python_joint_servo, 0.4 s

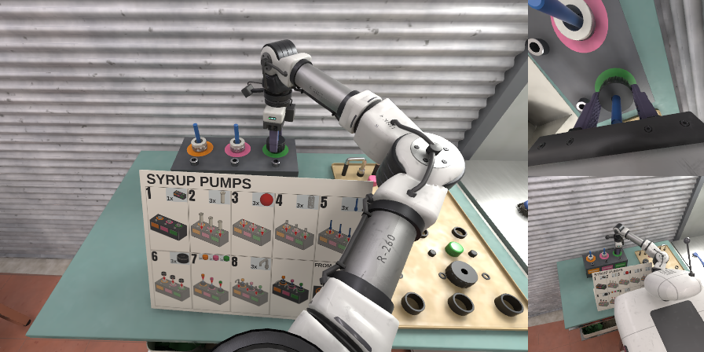R joints 43 101 -83 81 -81 98 -38, 820 -20 159, 0 0 -100, 97 -23 1, 51. Torso joints 671. Base. Camera 252 2 567, 72 2 -69, 2 -100 0
arm.servo_j([0.753, 1.762, -1.452, 1.409, -1.405, 1.716, -0.665])
arm.gripper.move(0.051)
torso.move(0.671)
base.move(0.000, 0.000, 0.000)

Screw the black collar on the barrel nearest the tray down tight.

arm.servo_j([0.755, 1.801, -1.500, 1.401, -1.354, 1.675, 0.254])
arm.gripper.move(0.041)
